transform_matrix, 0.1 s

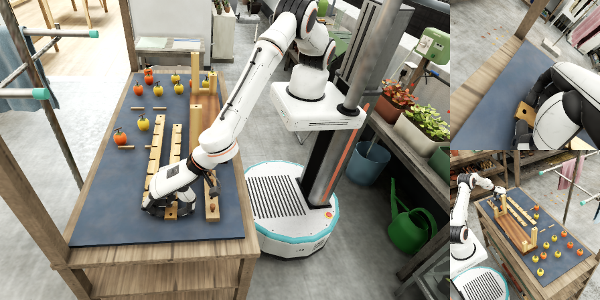R 640 491 810, 1 1 -100, 100 -5 1, 18, tips 24 39 155, 24 95 156, 9 62 105, -14 57 94, -30 55 85. Base. Camera 585 988 1484, -14 -75 -64, -99 14 6
matrix: 0.046 0.999 0.006 0.640 0.999 -0.046 0.008 0.491 0.008 0.006 -1.000 0.810; gripper: 0.018; thumb: 0.024 0.039 0.155; index: 0.024 0.095 0.156; middle: 0.009 0.062 0.105; ring: -0.014 0.057 0.094; little: -0.030 0.055 0.085
base: 0.000 0.000 0.000

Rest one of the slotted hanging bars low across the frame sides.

matrix: 0.045 0.999 0.004 0.639 0.999 -0.045 0.007 0.491 0.007 0.003 -1.000 0.809; gripper: 0.000; thumb: 0.025 0.053 0.149; index: 0.027 0.080 0.150; middle: 0.009 0.062 0.100; ring: -0.014 0.057 0.089; little: -0.029 0.056 0.081
